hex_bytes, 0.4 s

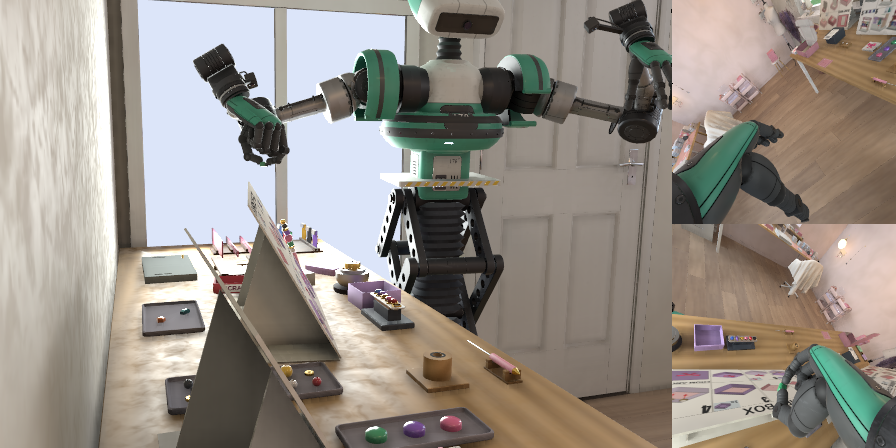R -137 81 1227, -2 100 0, 90 2 -43, 2, tips 18 34 106, 18 57 108, 6 44 64, -10 42 57, -21 41 52. L 649 -48 1352, 0 100 0, -21 0 98, 96, tips 15 12 123, 21 -106 124, 4 -106 125, -13 -107 122, -28 -104 102. Base. Camera 391, 0 15 99, 100 -1 0

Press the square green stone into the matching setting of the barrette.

8E4D149CC80780245EFFF800800800800800800800800800800800800800800800800800800800800800000800800800800800800800800800800800800800800800800800800
